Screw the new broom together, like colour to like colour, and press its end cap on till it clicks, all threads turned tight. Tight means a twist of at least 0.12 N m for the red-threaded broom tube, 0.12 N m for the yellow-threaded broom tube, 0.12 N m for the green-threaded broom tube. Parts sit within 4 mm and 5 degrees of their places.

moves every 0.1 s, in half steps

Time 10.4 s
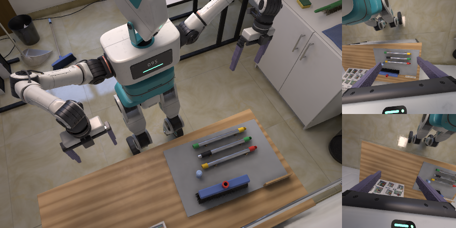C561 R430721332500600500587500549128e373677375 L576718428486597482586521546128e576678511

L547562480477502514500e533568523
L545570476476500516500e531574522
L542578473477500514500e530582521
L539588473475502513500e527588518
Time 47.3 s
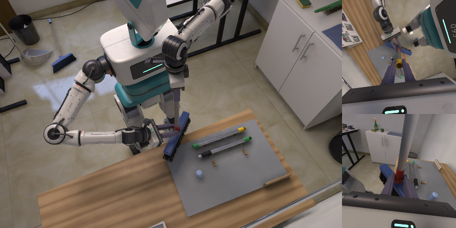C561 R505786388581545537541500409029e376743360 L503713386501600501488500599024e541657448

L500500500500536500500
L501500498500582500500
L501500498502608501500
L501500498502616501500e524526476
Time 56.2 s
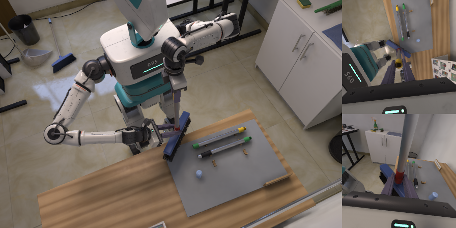C561 R506786388581545537541500409029e377743360 L502715386501600501530500404024e551671436

L502502501503610500500e500500500
L502502501503608500500e500500500
L502502501503608500500e500500500
L502502501503610500500e500502497
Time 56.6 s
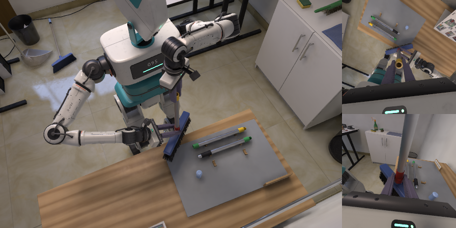C561 R506786388581545537541500409029e377743360 L502715386501600501449501414024e551671436

L502502501503610500500e499500502
L502502501503604500500e498502499
L502500501503594500500e498500499
L500500500501580498500e500502497
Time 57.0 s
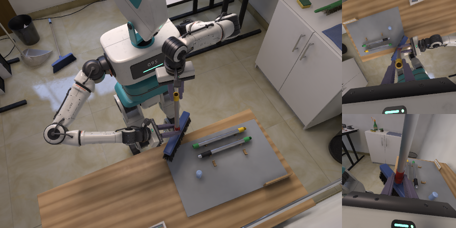C561 R506786388582545536541500409029e376743360 L502715386501600501401501484024e552671436

L500502500501566498500
L502502501501550498500
L502502501501536498500e501506496
L502502501501528498500
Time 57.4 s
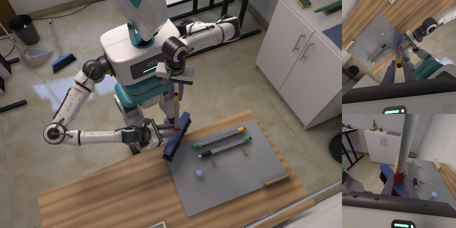C561 R506786387582545535540499408029e376742360 L503715386501600501403501522023e552673435

L500500500501524498500
L500502500501518498500
L500502500501512498500
L502500501501508498500
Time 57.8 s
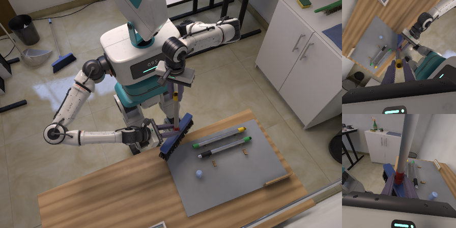C561 R506786388582545536541500409029e376743360 L502715386501600501406500535023e552674434

L502500501501506498500
hold
hold
B499500498
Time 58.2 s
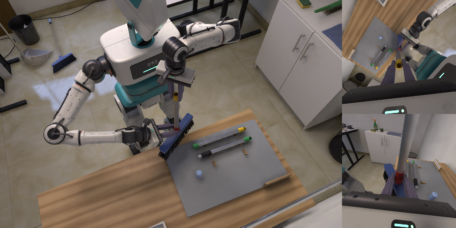C561 R506786388582545536541500409028e376743360 L502715386500600501407500537023e553675434

B497500491
B492500479
R497498500 B487500466
L496500502 B482501454
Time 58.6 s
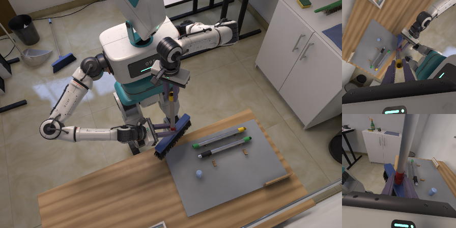C561 R499786388584545531535500406028e369743368 L496715386500600501410500543023e549675431

L497500503500502497500 B478501445
R497498500 B475501437
L499500502 B474502430
B472502427
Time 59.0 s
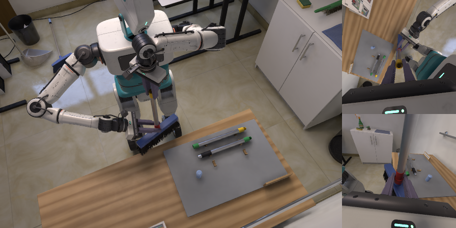C561 R482786390588545517520499402028e347743397 L478715389500600500418500557023e536675424

B472502426
B472502428
B474502431
B476502438
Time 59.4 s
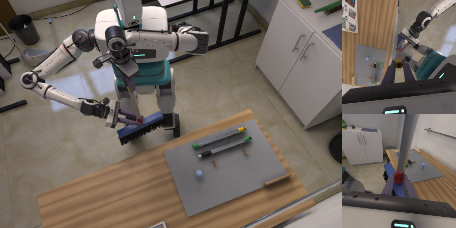C561 R457786400589545495495499400028e330743435 L453715400501600500435500576023e520675419

B479501446
B483500456
L504502498 B488500467
B493501480
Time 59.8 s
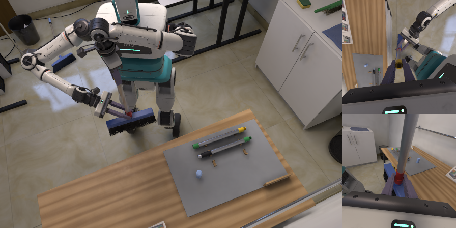C561 R445786407588545483482499402028e323743460 L441715408501600500445501584023e510675418

R503498500
R504498498 L504502498500500497500
hold
hold
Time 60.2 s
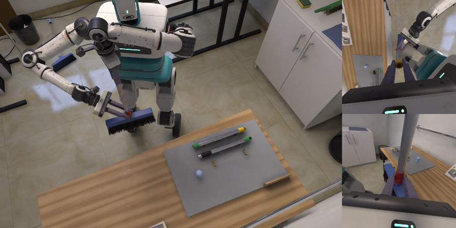C561 R444786408587545482480500402028e323743462 L440715408501600500447500585023e509675418

L502500501
hold
hold
hold
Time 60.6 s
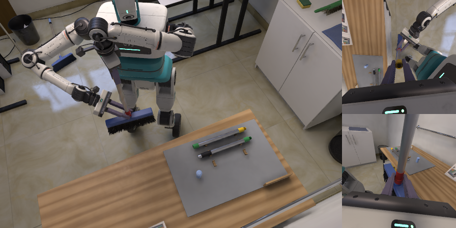C561 R444786408587545482480500402028e323743462 L440715408501600500447500585023e509675418

R500500500498500499522 L500500500500500500500
R500500500500500500500
hold
hold
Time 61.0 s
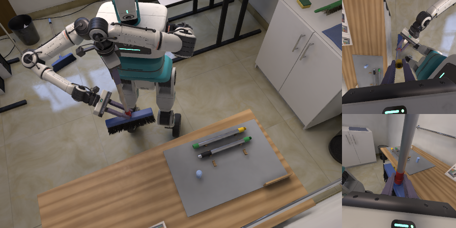C561 R444786408587545482480500402032e323743462 L440715408501600500447500585023e509675418

hold
hold
hold
L500510500
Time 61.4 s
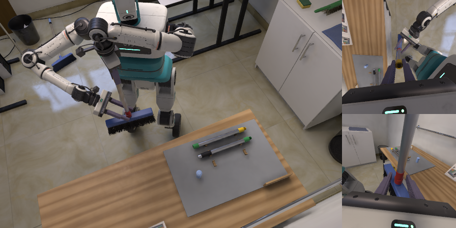C561 R444786408587545482480500402050e323743462 L440715408501600500447500585023e509675418

L500528500
R500506500500498497500 L502558501
R502514501500494494500 L502590501e520534477
R504526501501490490500 L502612501e520542475
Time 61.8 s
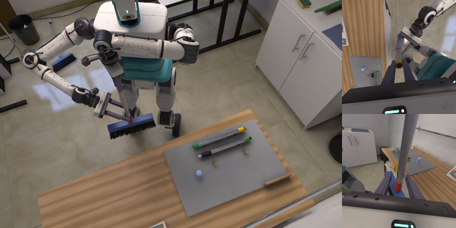C561 R444788408589543483482500402050e324745462 L440728409500600499447501585023e513680414

R506538502500486484500 L503620500e515548473
R506548502501482480500 L503622500e510552474
R506550502500480479500 L502622501e505552476
R505548504500480479500 L502622501e501554477
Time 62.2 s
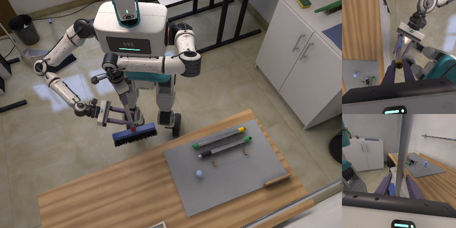C561 R445799409596528498497503400050e330759464 L441759408500600499447501585023e516691409

R505550504500480479500 L502620501e499556480
R505550504500480479500 L502620501e497558482
R505550504500480479500 L502622501e493560483
R503548503499482480500 L503620503e491558486
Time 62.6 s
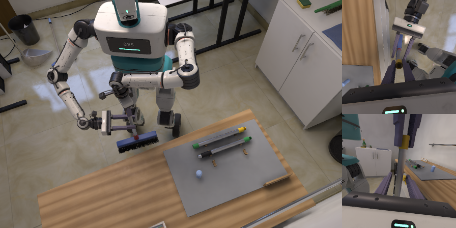C561 R446809410599511513513502401050e342772461 L441787409500600499447501585023e515704404

R503548503499482480500 L502618501e489562488
R502540501500484484500 L502604501e487558491
R500528503501490490500 L502588501e491546495
R499516502500494494500 L502562501e491534498
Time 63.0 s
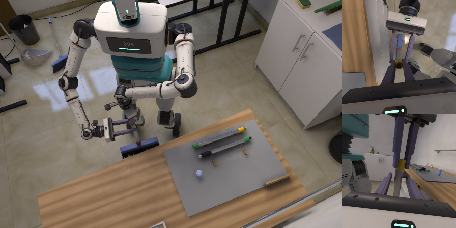C561 R447816410598501522522500402050e355778455 L441807409500600500447500585023e512717402

L500534500500500500500e496520499
R500502500 L500514500e500508500
hold
hold
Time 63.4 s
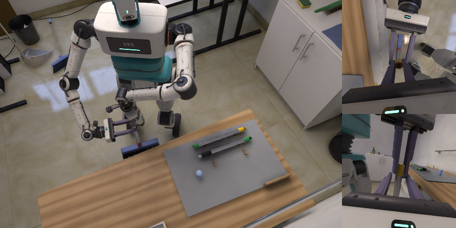C561 R447817410597500523523500403050e357779454 L441813409500600500447500585023e512720402

L498496499
hold
R500500500500500500460
R500500500500500500460
R500500500500500500460
hold
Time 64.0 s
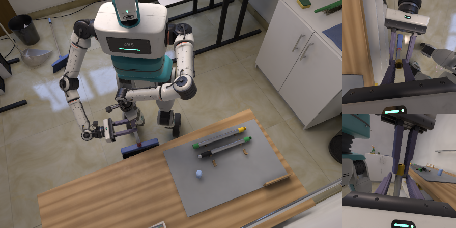C561 R446817410597500523523500403050e356779454 L441812409500600500447500585023e512720402

R500500500500500500460
R500498500500500500475
hold
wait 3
L500500500500500500533
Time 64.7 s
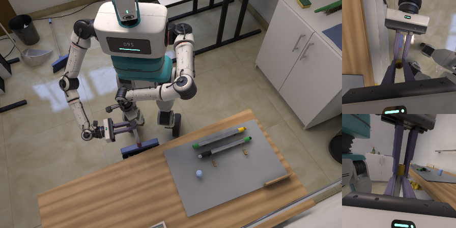C561 R446817410597500523523500403020e356779454 L441812409500600500447500585023e512720402

hold
hold
hold
hold
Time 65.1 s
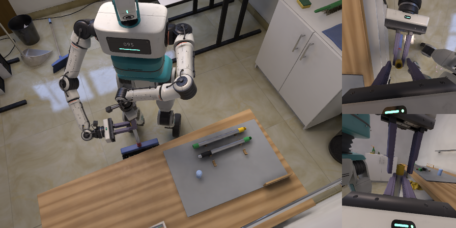C561 R446817410597500523523500403020e356779454 L441812409500600500447500585056e512720402

hold
L500492500500496500500
R500500500 L500474500500488500500
L506454500500474500500
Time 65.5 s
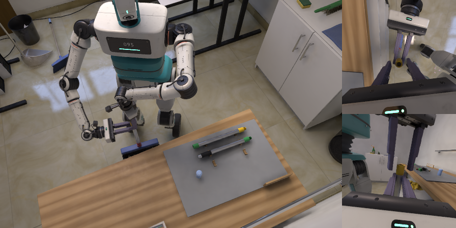C561 R446817410597500523523500403020e356779454 L441808409500600500441500581056e512719402

L517436499501456498500
L540436497501444498500e539456507
L569462494501434496500
L599490490502428491500
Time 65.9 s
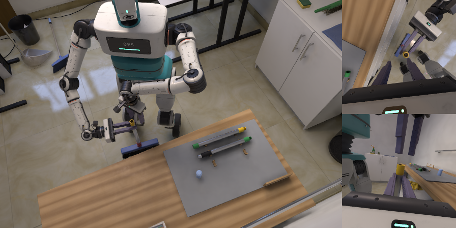C561 R446817410597500523523500403020e356779454 L450798408501600500415501553056e522711404

L618510489501428490500
L624520489499428489500e593498528
L627522488498426487500e592498535
L628520487498426487500e591502542
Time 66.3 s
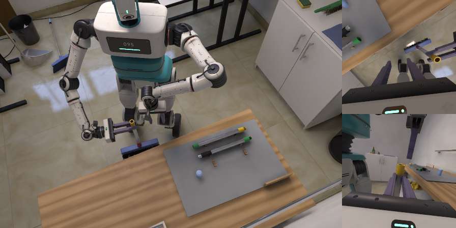C561 R446817410597500523523500403020e356779454 L480802405509600503401509493056e543711410

L627522488496426486500e587508547
L627522488495428485500e580508551
L627522488493428486500e573508556
L628520487492428485500e566510558
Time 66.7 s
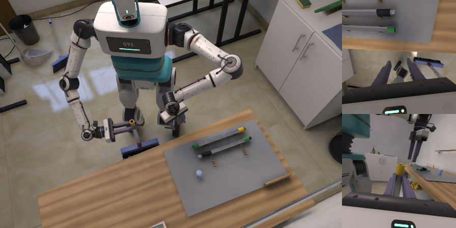C561 R446817410597500523523500403020e357779454 L509807403516599506421516440056e561713422

L628520487490428484500e559512560
Re497500500 L625520487488428484500e554514560
L625520487488428484500e549524559
Re502496501 L627520488488428484500e542528558
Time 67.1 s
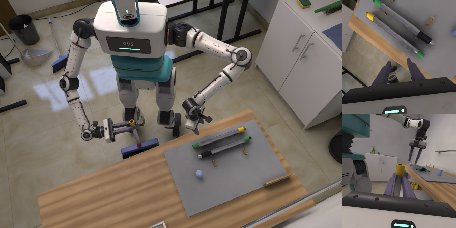C561 R446817410597500523523500403020e357778454 L537811400523597509468516407056e574716436

L628522487486430483500
L625520487485432481500
L620518488483434483500
L604518490485444484500
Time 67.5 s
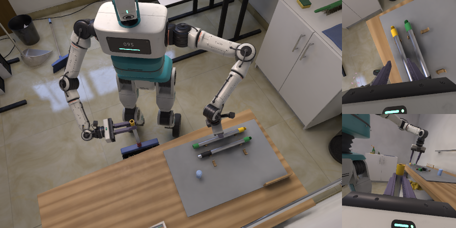C561 R446817410597500523523500403020e356779454 L564816397529595511520506402056e580721447

L573512492489460488500
L542506494492476493500
L520502496495490496500
hold
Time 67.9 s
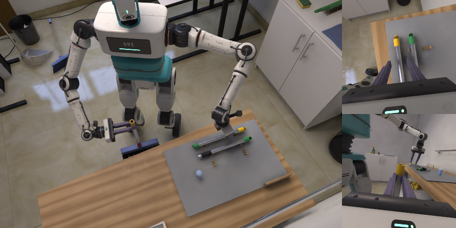C561 R446817410597500523523500403020e356779454 L572817396532594512536500407056e582722449

hold
hold
hold
L504512501500500500488
L509526502
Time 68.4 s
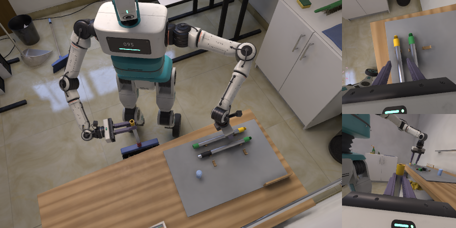C561 R446817410597500523523500403020e356779454 L573818396532594512535500406056e581722449

L512536505
L512540505
L510532504
L506518502
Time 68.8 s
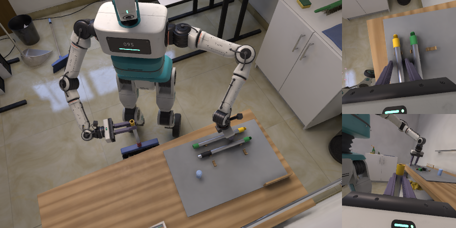C561 R446817410597500523523500403020e356779454 L575826397532594512535500406044e581724447

L504508501
L502502501
hold
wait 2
L500500500500500500460
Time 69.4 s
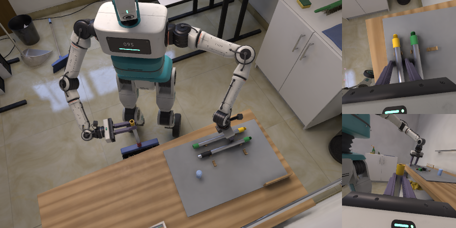C561 R446817410597500523523500403020e356779454 L575827398532594512535500406044e581724447

L500500500500500500460
L500500500500500500460
hold
hold
L500500500500500500473
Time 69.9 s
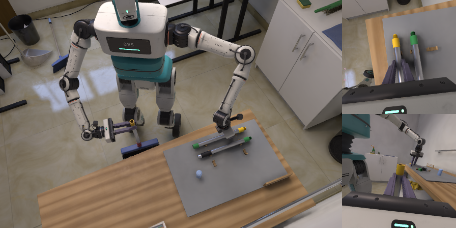C561 R446817410597500523523500403020e356779454 L576827398532594512535500406020e581724447

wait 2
L500492500
L500478500
L494458500499502502500
L483438501499502504500
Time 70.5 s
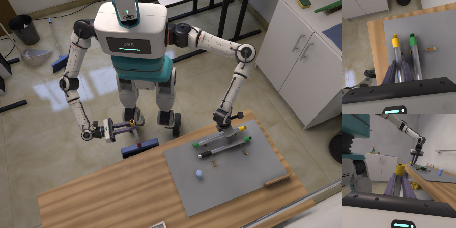C561 R446817410597500523523500403020e356779454 L575822398532594511535500406020e582723450

L458434503499504513500
L421442505499506526500
L390454508498508536500
L372462510497510543500
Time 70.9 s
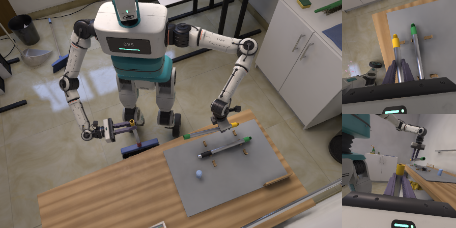C561 R446817410597500523523500403020e356779454 L559809399515598509530504405020e584722456

L362464509495512546500
L359464510496512547500
L358462511496512547500
L358460511495510549500
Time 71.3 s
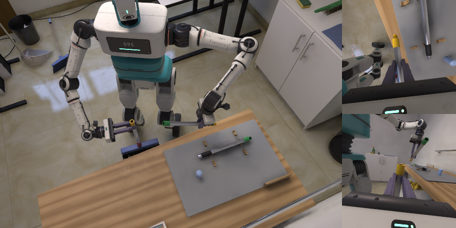C561 R446817410597500523523500403020e356779454 L529801401483598505519509402020e584721457

L359460512495510549500e497494492
L359460512496512547500e495492482
L360458511496512547500e491496476
Re498500499 L360456511495512549500e488502471
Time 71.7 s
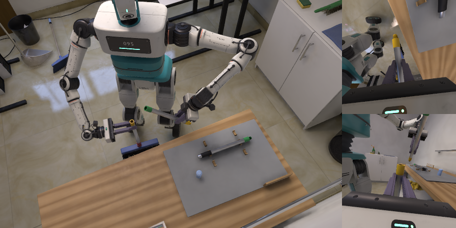C561 R446817410597500523523500403020e357778454 L498792404451587505507510401020e583720453

L360454511495512549500e486506464
L362454512495510549500e481508455
L362454512496510547500e475510449
L363454514496510547500e466522441
